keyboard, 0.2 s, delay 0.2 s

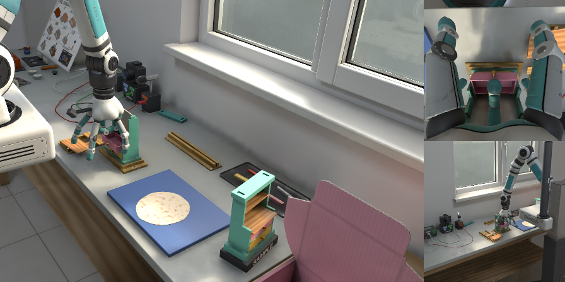R -275 616 1103, 0 100 0, 26 0 96, 112, tips 0 -100 142, 92 -30 144, 42 56 147, 13 -17 94, -67 -22 147. Base. Camera 1461, 3 47 88, 100 -7 0

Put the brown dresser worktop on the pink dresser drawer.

> a11 s9 q1 x1
